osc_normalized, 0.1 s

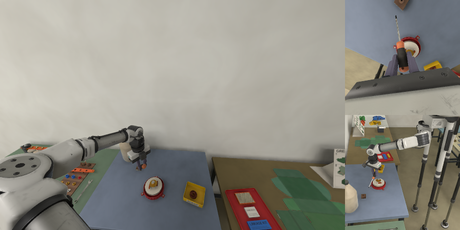R 694 167 171, -10 -6 -99, 70 -72 -2, 25. Base. Camera 261 -1 748, 87 -1 -49, -1 -100 0

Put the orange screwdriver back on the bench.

[0.011, 0.025, -0.025, 0.038, -0.026, 0.108, 1.00, 0.000, 0.000, 0.000]
